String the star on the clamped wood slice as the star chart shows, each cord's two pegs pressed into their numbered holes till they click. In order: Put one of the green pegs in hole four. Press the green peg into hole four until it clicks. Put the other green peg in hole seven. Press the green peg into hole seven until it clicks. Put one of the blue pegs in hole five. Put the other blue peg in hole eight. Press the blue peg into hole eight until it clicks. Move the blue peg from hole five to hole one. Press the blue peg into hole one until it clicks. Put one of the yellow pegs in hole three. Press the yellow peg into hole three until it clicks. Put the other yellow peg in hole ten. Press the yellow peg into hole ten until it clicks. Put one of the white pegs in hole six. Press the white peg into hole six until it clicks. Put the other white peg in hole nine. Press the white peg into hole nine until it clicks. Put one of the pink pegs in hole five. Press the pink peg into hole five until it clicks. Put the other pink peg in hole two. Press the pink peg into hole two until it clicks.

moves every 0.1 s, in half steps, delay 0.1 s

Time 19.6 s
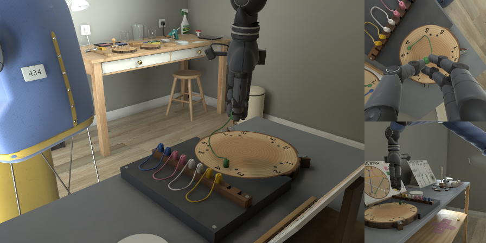C522 R533575438496600507501493600000t500490675i515516678m485499675e446457381

R518544617505422502500e567510594
R516544605505426502500e558510594
R509542571504442500500
R502538535502458499500
R499522509502480499500
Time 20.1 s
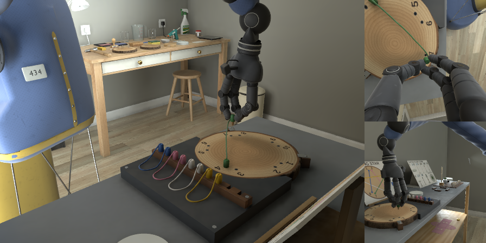C522 R538587464488599506441488580000t500490675i515516678m485499675e459458403

R499506503
R498498501500500500500
hold
hold
hold
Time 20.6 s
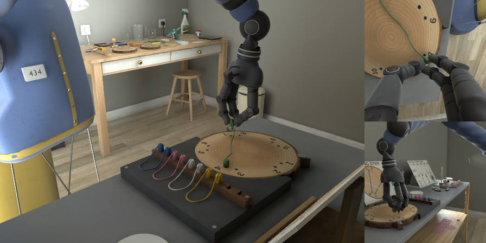C522 R537589465488599506436488576000t500490675i515516678m485499675e460459403

hold
hold
R497508499
R497518497503500501500
R497520497503500503500
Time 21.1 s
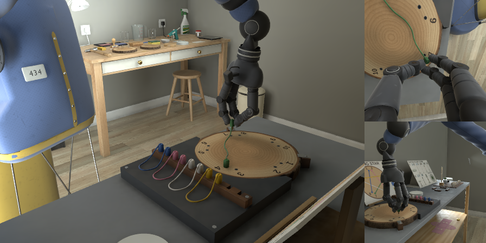C522 R537591464488599506436487576000t500490675i515516678m485499675e460461402

R500514500
R499510503
R499508503
R499504503
hold
